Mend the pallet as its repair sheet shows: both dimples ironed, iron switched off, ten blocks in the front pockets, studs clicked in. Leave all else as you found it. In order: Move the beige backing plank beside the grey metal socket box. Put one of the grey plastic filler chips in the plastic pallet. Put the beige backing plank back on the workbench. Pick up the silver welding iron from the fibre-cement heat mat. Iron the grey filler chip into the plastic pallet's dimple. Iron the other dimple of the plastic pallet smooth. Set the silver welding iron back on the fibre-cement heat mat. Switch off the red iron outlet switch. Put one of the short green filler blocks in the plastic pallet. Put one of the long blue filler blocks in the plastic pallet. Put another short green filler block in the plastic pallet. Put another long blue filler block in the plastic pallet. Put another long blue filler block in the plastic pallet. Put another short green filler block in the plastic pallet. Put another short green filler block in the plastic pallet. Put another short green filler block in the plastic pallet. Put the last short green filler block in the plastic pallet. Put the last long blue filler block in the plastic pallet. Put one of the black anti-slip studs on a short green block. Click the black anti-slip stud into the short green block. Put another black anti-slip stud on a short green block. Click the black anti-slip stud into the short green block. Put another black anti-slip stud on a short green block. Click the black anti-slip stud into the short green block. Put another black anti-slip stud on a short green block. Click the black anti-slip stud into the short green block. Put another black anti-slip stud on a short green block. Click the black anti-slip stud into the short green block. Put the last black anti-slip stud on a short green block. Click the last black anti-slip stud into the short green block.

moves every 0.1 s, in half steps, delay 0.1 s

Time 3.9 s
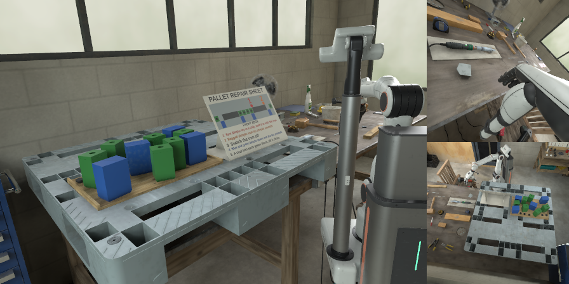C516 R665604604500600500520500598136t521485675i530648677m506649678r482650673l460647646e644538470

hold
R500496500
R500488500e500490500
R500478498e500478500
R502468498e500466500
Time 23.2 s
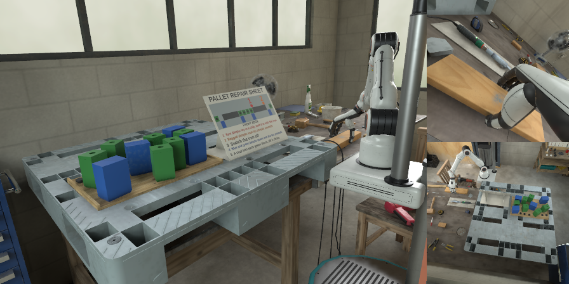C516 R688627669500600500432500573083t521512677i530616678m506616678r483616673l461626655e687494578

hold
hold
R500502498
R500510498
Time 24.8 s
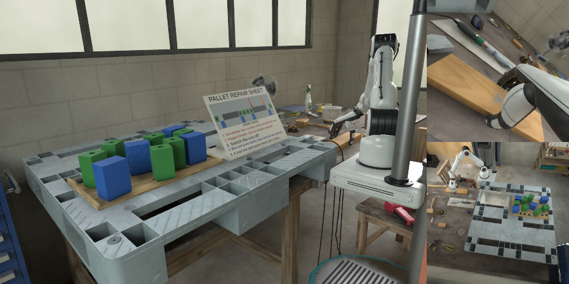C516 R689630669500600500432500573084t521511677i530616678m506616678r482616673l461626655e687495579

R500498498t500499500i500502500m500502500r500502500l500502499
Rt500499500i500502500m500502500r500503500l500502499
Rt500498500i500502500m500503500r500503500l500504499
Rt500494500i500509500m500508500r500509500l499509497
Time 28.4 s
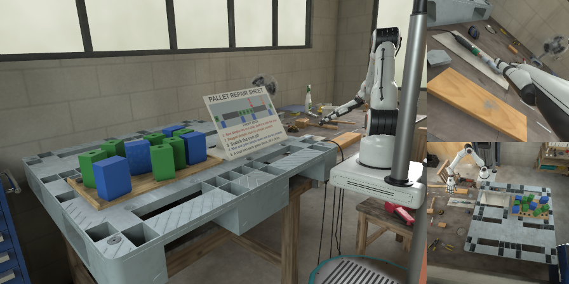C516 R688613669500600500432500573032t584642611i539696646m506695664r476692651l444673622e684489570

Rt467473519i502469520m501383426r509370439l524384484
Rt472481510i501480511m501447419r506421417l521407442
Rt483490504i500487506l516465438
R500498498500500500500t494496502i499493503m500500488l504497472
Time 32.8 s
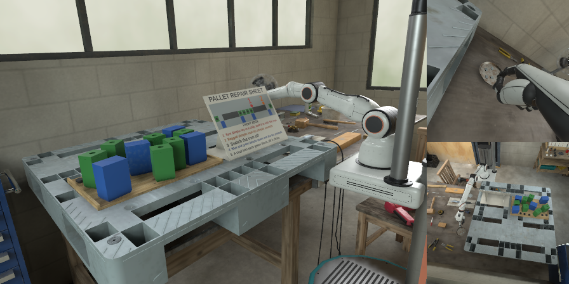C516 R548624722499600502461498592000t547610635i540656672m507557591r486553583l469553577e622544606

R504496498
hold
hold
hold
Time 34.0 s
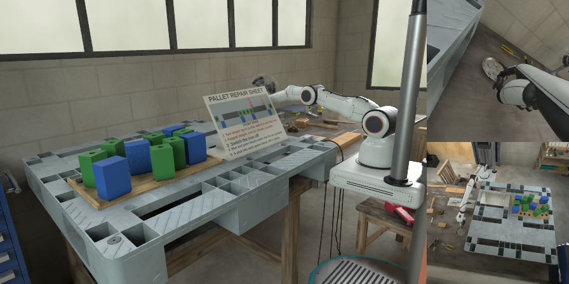C516 R548633722499600503461497592000t547610635i540656672m507557591r486553583l469553577e622548607

R508500496498500500500
R514494494494500498500
R522490491492502496500
R530490489490502496500
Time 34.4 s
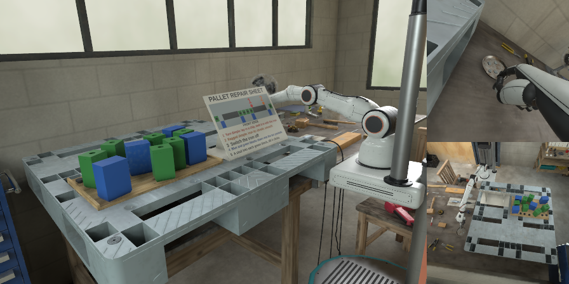C516 R550633721501600499461501592000t547610635i541656672m507557591r486553583l469553577e623547607

R536486487486502494500
R540484487484504494500
R542484485484504492500
R543484483484504492500
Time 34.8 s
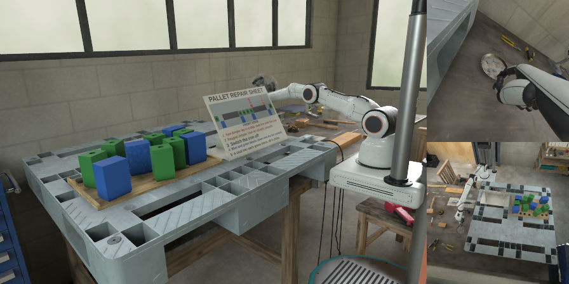C516 R557631718504599490463511592000t547610635i541656672m507557591r486553583l469553577e625546608

R543482483482504493500
R547484483482504493500
R545488483484504494500
R545488483486504494500
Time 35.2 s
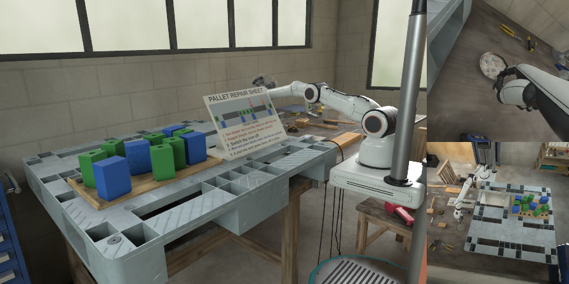C516 R567628714508597478467523591000t547610635i541656672m507557591r486553583l469553577e627546610

R547490483488504494500
R547494479492504496500
R547496479496504498500
R547496479498504500500
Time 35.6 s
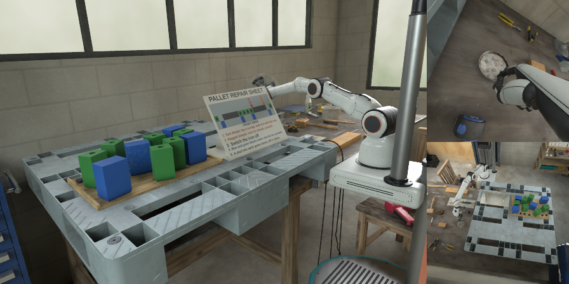C516 R577627710509595471470530591000t547610635i541656672m507557591r486553583l469553577e631540610

R547498479500504500500
R545498477500504498500
R545498477500504498500
R547498479500504500500
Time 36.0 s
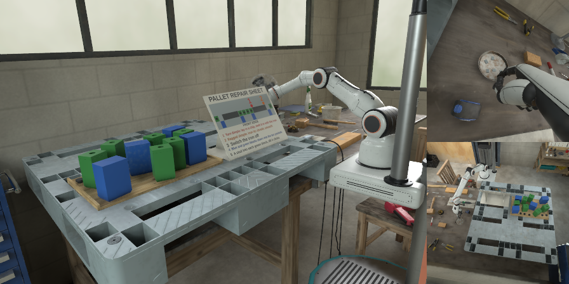C516 R586627706509595471473530591000t547610635i541656672m507557591r486553583l469553577e636527606

R547496479498506500500
R545496479498506500500
R545498479500504498500
R545498479500504498500
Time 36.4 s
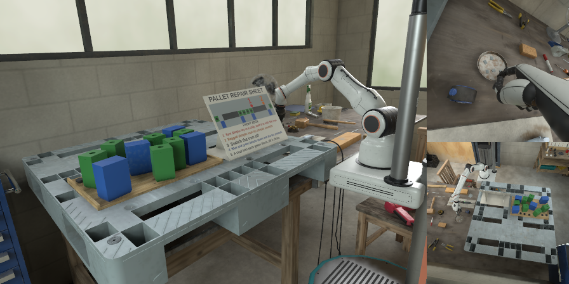C516 R598626701507595470477530593000t547610635i541656672m507557591r486553583l469553577e642517601

R543498479500506498500
R545498479498506500500
R541498481498504500500
R535498483500504498500
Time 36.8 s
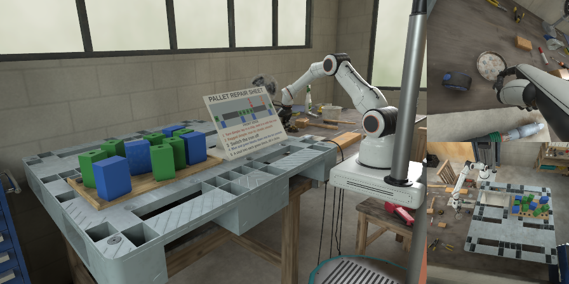C516 R606626697506595470481531593000t547610635i541656672m507557591r486553583l469553577e645512599

R526498487
R516498492500502500500
R506488496
R498476500
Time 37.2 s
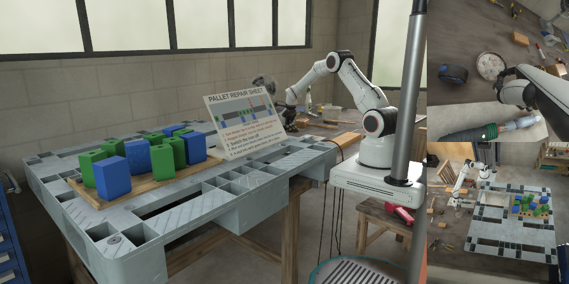C516 R611626695505595470482530594000t547610635i541656672m507557591r486553583l469553577e648509596

R484464514504504500500
R475458531512508500500
R465460549520514499500
R458464563524518501500
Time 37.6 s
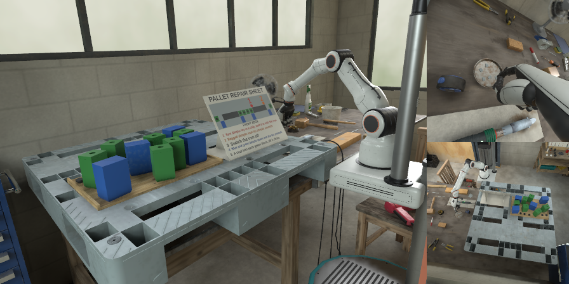C516 R607619700504597476487525596000t547610635i541656672m507557591r486553583l469553577e647508595

R454470565526520501500
R456470565528520501500
R465476549524516501500
R477484535518510501500
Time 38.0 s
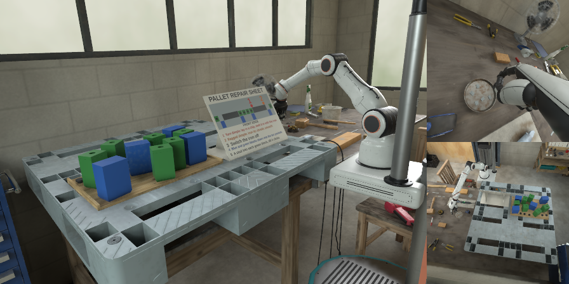C516 R597613716501600493501507600000t547610635i541656672m507557591r486553583l469553577e642512597

R487492518510506502500
R494494510506504500500
R498496504
hold
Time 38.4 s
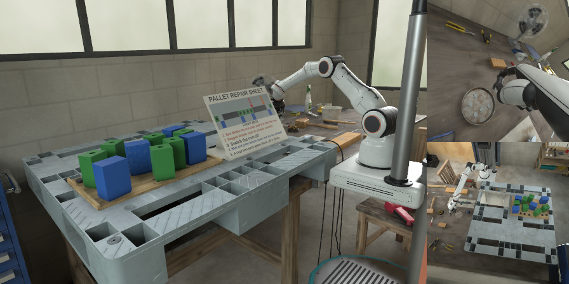C516 R594611720500600499505501600000t547610635i541656672m507557591r486553583l469553577e640514598

hold
hold
Rt499498503i499500501
Rt498479521i494498502m501501502r500500501
